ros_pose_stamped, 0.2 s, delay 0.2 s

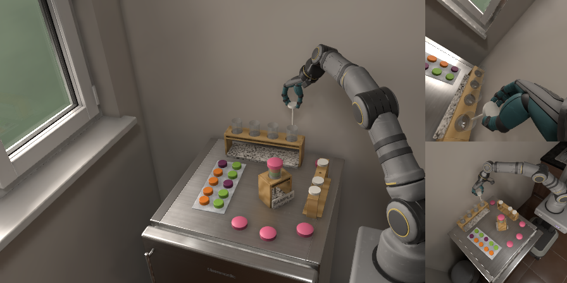R 450 -444 246, -1 1 -100, 91 -40 -1, 29, tips 13 18 104, 18 59 106, 4 60 106. Base. Camera 179 749 906, 37 -75 -55, -92 -39 -8
pose: {position: {x: 0.4495, y: -0.4442, z: 0.2457}, orientation: {x: -0.838, y: -0.546, z: 0.000, w: 0.007}}
gripper: {position: 0.0293}
thumb: {thumb_x: 0.0128, thumb_y: 0.0176, thumb_z: 0.1044}
index: {index_x: 0.0177, index_y: 0.0589, index_z: 0.1055}
middle: {middle_x: 0.0036, middle_y: 0.0600, middle_z: 0.1055}
base: {forward: 0.0000, left: 0.0000, turn_left: 0.000}

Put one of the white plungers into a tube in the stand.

pose: {position: {x: 0.4502, y: -0.4445, z: 0.2318}, orientation: {x: -0.838, y: -0.545, z: 0.003, w: 0.004}}
gripper: {position: 0.0144}
thumb: {thumb_x: 0.0138, thumb_y: 0.0286, thumb_z: 0.1024}
index: {index_x: 0.0177, index_y: 0.0519, index_z: 0.1035}
middle: {middle_x: 0.0036, middle_y: 0.0550, middle_z: 0.1035}
